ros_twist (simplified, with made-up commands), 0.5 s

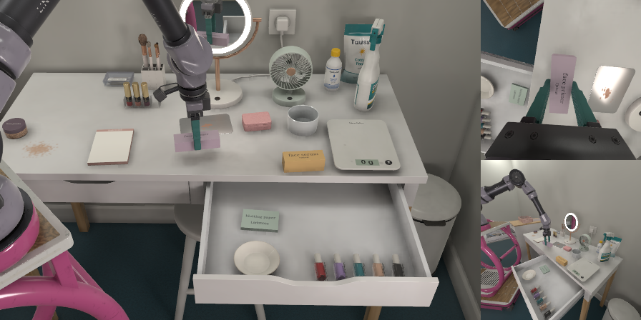R 788 65 809, 0 0 -100, 56 83 0, 39. Camera 153 -772 1606, 53 56 -64, 72 -69 -1

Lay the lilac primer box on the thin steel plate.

twist: {linear: {x: 0.071, y: 0.061, z: 0.024}, angular: {x: 0.00, y: 0.00, z: 0.00}}
gripper: {position: 0.035}
